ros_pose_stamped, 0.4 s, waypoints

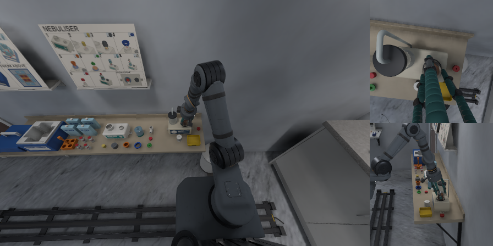R 601 149 120, 31 12 -94, 74 -65 16, 57. Camera 15 167 841, 61 -2 -79, -3 -100 0
pose: {position: {x: 0.6006, y: 0.1494, z: 0.1196}, orientation: {x: 0.892, y: 0.419, z: 0.167, w: 0.013}}
gripper: {position: 0.0571}

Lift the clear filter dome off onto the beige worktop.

pose: {position: {x: 0.5974, y: 0.1511, z: 0.1851}, orientation: {x: 0.889, y: 0.427, z: 0.168, w: 0.012}}
gripper: {position: 0.0521}
